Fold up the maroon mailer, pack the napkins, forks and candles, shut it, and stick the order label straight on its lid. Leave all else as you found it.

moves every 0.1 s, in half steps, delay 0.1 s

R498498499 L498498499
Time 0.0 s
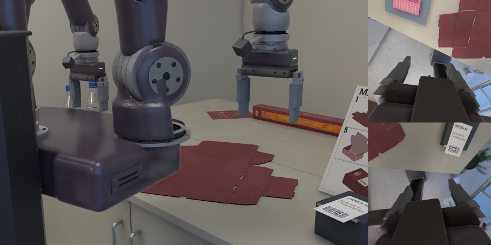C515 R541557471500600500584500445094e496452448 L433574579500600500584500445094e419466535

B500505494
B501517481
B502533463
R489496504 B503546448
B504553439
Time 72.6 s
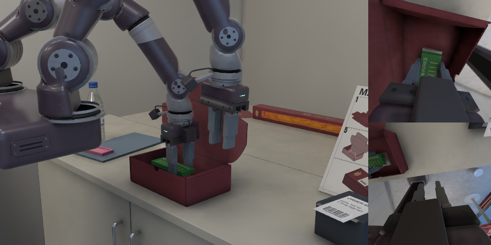C515 R520577490496600506565507425030e483461486 L497614547500600501424501435045e453503550

L496536500498500499513
hold
L497502501501500498500
hold
hold
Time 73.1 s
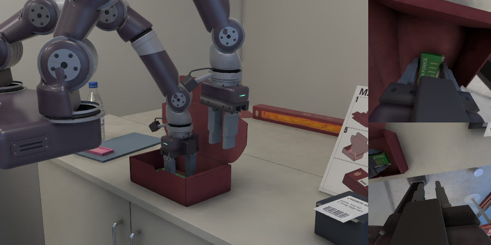C515 R520577490496600506565507425030e483461486 L497619547500600501424501435058e454507550

hold
L495460502
L489420506
L485402511
L478406517499500502520
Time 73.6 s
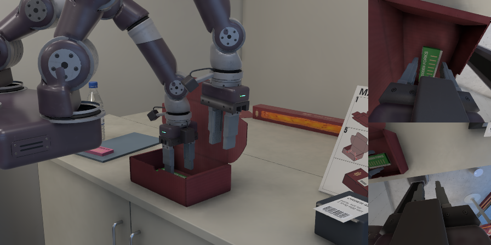C515 R520577490496600506565507425030e483461486 L495606548501600501424502435058e450496551

L461418536
L443434559
L428460579
L418482587
L412492591
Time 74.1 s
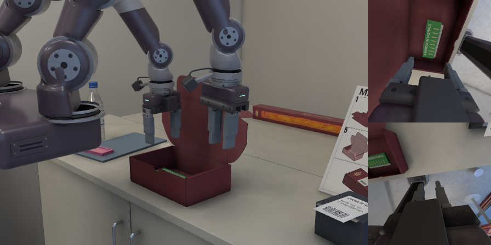C515 R520577490496600506565507425030e483461486 L481592564501600500424501435078e438480560

Re500502500 L412496591e466468555
L414498592
L414502592502498501500
L415508595502490501500
L415516595502482501500
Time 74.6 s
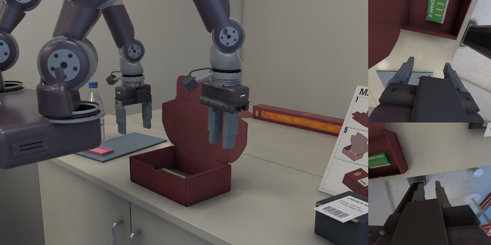C515 R520577490496600506565507425030e483461485 L459593589501600500426501433078e429474576

L418522594502478501500
L420528593502478501500
L425530588501482503500
L430532579502486501500
L439534570
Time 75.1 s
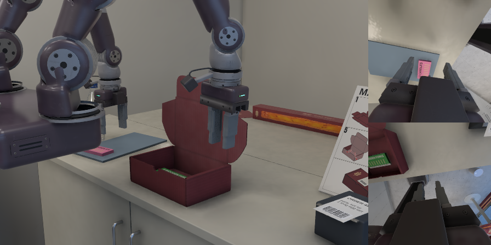C515 R520576490496600506565507425030e483461485 L442599610501600500437500422078e422477591

L445534559
L466522536
L485508511
L496500500
hold
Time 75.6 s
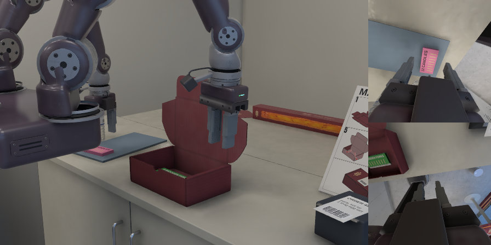C515 R519576490496600506565507425030e483461485 L433605620501600501439501421078e417483601

L498504499
L497530503499500502500
L495556502
L495560502
L497548501
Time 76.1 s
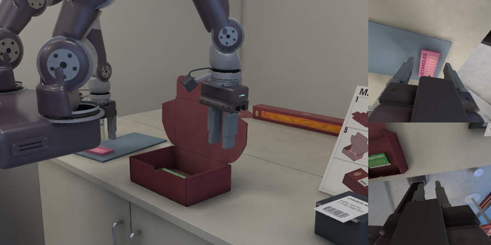C515 R520576490496600506565507425030e483461485 L433613620499600500439500421078e419488604

L498534499
L497522497
L498510499
L498502499500500500500
hold
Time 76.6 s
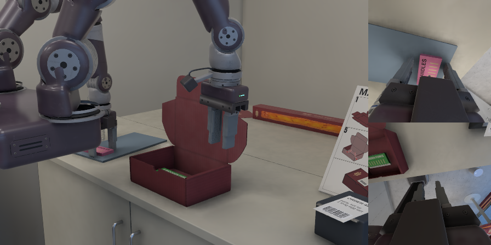C515 R519576490496600506565507425030e483461485 L433620620499600500439500421078e422496607

L498498499500500500468
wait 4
L498498499500500500495
hold
hold
hold
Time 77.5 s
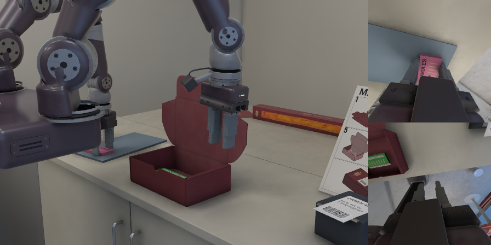C515 R519576490496600506565507425030e483461485 L433620620499600500439500421051e422496607

hold
L498456499
L501414498
L511400485500502500500
L525408465500504500500
L549430438499510502500
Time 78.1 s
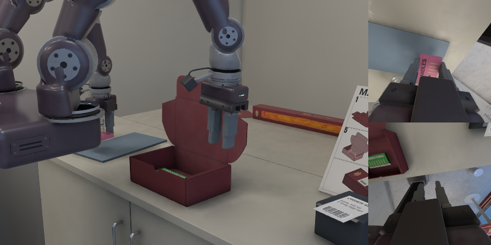C515 R519576490496600506565507425030e483461485 L436602617500600502438501422051e418480597

L569456416497516501500
L579472403497518501500
L583478398498518499500
L582484397496518498500
L582488397496516498500
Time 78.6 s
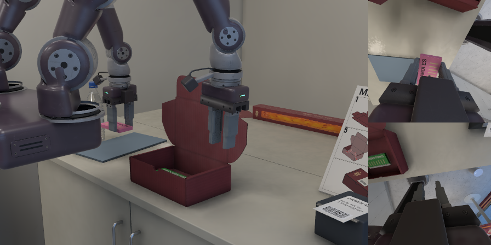C515 R520577490496600505565507425030e483461486 L454594596499600502428500431051e426475582

L585494399
L587500400
L586504402
L586506402499502497500
L586506402
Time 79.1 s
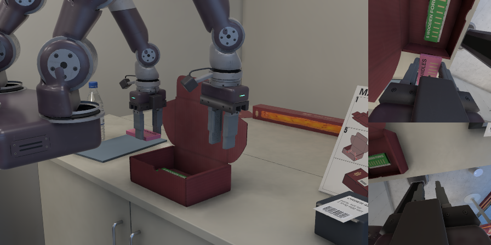C515 R520577490496600506565507425030e483461486 L479594567498600501424500435051e439481562

L583510405
L571524419
L552536437
L528528464
hold
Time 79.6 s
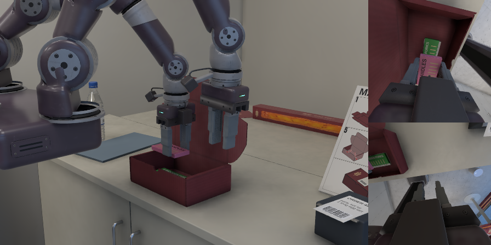C515 R520577490496600506565507425030e483461486 L495600549499600501424500435051e448492551

L498500499
hold
L498502499
L498524499
L497546501
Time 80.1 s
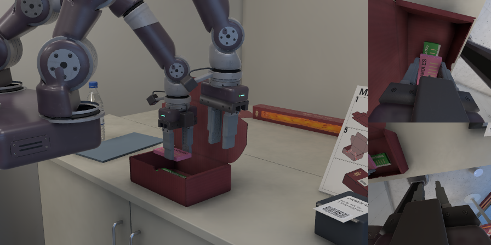C515 R520576490496600506565507425030e483461486 L495603548499600501424500435051e449494551

L497556501
L496554500
L496542500
L496530500500498500513
L497514501
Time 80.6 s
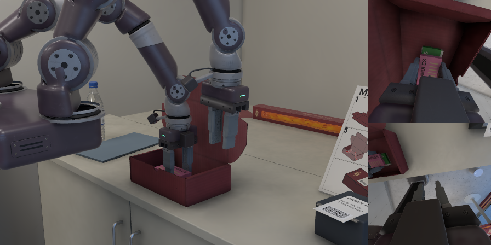C515 R520577490496600506565507425030e482461486 L495615548499600501424500435058e453503551

L498504499
hold
hold
L496498500
hold
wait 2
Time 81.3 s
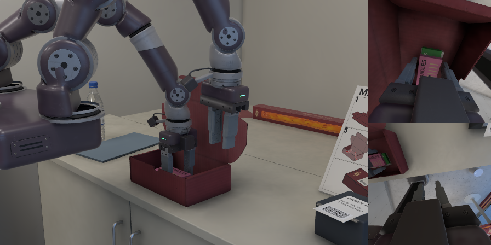C515 R520577490496600506565507425030e483461486 L495616548499600501424500435064e453504551

L490448504499502497472
L478398510
L460380518495500496500
L448396522492498494500
L461436516
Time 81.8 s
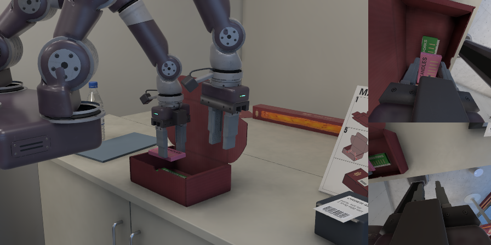C515 R519577490496600506565507425030e483461486 L488595552503600497424501435050e442484554

L482476508
hold
hold
hold
hold
